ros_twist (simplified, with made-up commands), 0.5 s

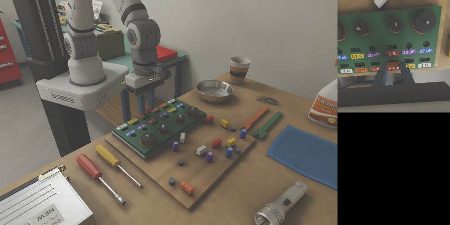R 467 -204 76, 0 0 -100, -36 -93 0, 29. Camera 743 -713 443, -30 77 -55, 92 38 2

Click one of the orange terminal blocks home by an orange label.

twist: {linear: {x: -0.006, y: 0.004, z: -0.013}, angular: {x: 0.00, y: 0.00, z: 0.00}}
gripper: {position: 0.001}
